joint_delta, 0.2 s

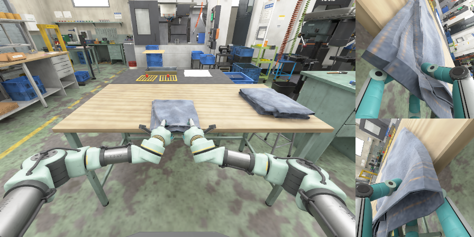R joints 69 26 -81 103 26 -82 -78, 687 -57 6, 94 14 -31, -31 -5 -95, 15, tips 0 -31 144, 4 -7 144, -6 -6 145. L joints 75 27 -89 103 27 -82 -70, 686 59 6, 94 -13 -31, 31 -4 95, 10, tips 0 21 144, 8 -6 139, -8 -5 139. Torso joints 189. Base. Head 0 32. Camera 116 0 427, 85 0 -53, 0 -100 0

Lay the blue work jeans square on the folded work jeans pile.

R503500502502505497499497t500501502i498507499m504506498 L502501501503506497499490t500481491i485510490m516509490 E501500
